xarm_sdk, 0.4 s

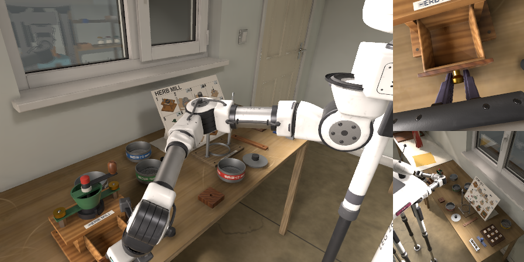R 671 307 31, 44 -18 -88, -37 -93 0, 21. Base. Camera 372 637 590, 32 -84 -45, -93 -37 2
arm.set_servo_cartesian([671.3, 307.4, 30.6, -180.0, -28.3, -21.8])
arm.set_gripper_position(159)
base.move(0.0, 0.0, 0.0)

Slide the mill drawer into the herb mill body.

arm.set_servo_cartesian([710.3, 292.3, 30.6, -180.0, -28.3, -21.7])
arm.set_gripper_position(0)
